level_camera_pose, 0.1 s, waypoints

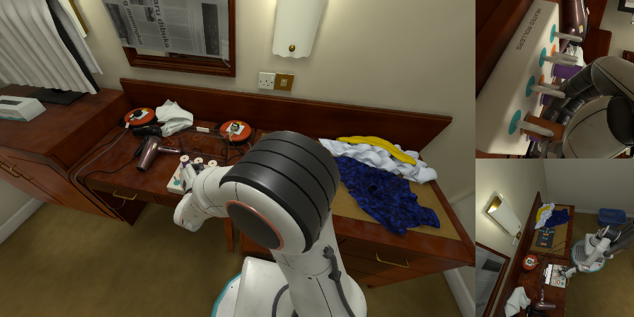R -132 659 489, 48 50 72, -84 1 54, 23, tips 20 43 176, 33 88 178, 9 87 178, -14 61 79, -31 60 72. Base. Head 13 48. Camera 747, 0 74 67, 100 0 0
R467665372548550572416501554023t500500500i500500500m500500500r500500500l500500500 B500500500 E500500

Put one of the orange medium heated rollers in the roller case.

R467665372548550572416501554008t502508498i500494499m500496499l501500500 B500501500
